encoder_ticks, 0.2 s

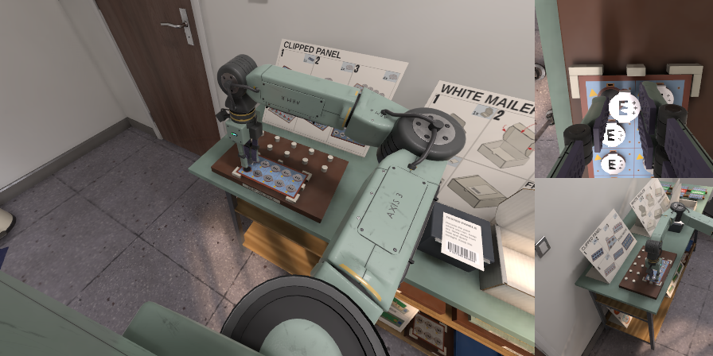R joints 24 101 -83 108 -77 94 5, 631 242 70, 1 -1 -100, 98 -18 1, 25. Torso joints 592. Base. Camera 228 27 517, 60 23 -77, 35 -94 0
2320,3200,1109,3271,1167,3117,2106,25,592,0,0,2048

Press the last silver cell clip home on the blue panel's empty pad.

2325,3194,1106,3294,1166,3109,2116,17,592,0,0,2048
